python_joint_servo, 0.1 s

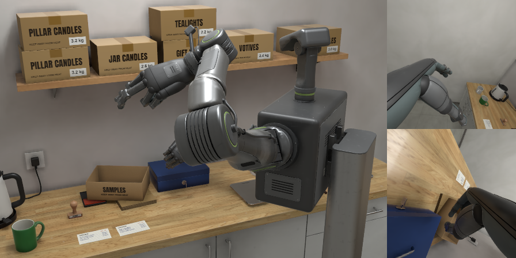R joints 31 20 92 -132 84 70, 750 -259 156, 75 -5 -66, -23 92 -33, 6, tips 19 38 146, 19 72 148, 7 52 87, -12 48 78, -25 47 70. L joints 67 116 142 -80 105 -45, 364 430 696, 66 -19 -73, -35 -94 -8, 114, tips 18 13 147, 28 -124 148, 8 -124 149, -12 -48 79, -26 -46 71. Torso joints 921. Camera -350 1379 1029, 48 -81 -34, -86 -50 -1
right.servo_j([0.541, 0.352, 1.605, -2.302, 1.471, 1.222])
right.gripper.move(0.006)
right.move_thumb(0.019, 0.038, 0.146)
right.move_index(0.019, 0.072, 0.148)
right.move_middle(0.007, 0.052, 0.087)
right.move_ring(-0.012, 0.048, 0.078)
right.move_little(-0.025, 0.047, 0.070)
left.servo_j([1.171, 2.023, 2.484, -1.389, 1.831, -0.783])
left.gripper.move(0.114)
left.move_thumb(0.018, 0.013, 0.147)
left.move_index(0.028, -0.124, 0.148)
left.move_middle(0.008, -0.124, 0.149)
left.move_ring(-0.012, -0.048, 0.079)
left.move_little(-0.026, -0.046, 0.071)
torso.move(0.921)

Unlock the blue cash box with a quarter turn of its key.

right.servo_j([0.520, 0.375, 1.631, -2.304, 1.576, 0.948])
right.gripper.move(0.013)
right.move_thumb(0.018, 0.032, 0.148)
right.move_index(0.017, 0.079, 0.150)
right.move_middle(0.007, 0.051, 0.089)
right.move_ring(-0.013, 0.048, 0.079)
right.move_little(-0.025, 0.047, 0.071)
left.move_middle(0.007, -0.124, 0.149)
left.move_ring(-0.012, -0.047, 0.079)
left.move_little(-0.025, -0.046, 0.071)
